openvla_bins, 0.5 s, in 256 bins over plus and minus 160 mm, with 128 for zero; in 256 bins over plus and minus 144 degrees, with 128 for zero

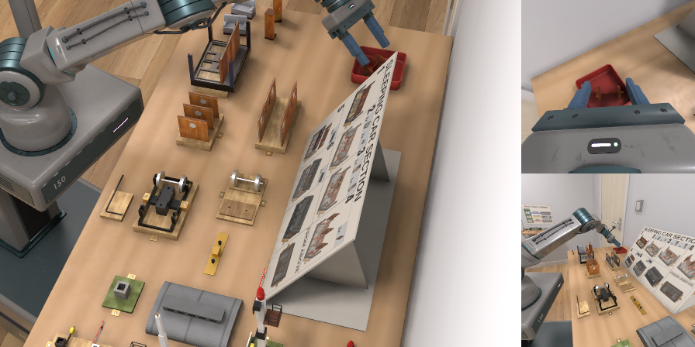R 245 -267 1669, 59 79 16, -66 59 -47, 65. Camera 1190, -1 -64 -77

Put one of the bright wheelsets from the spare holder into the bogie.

64 117 72 128 134 136 150
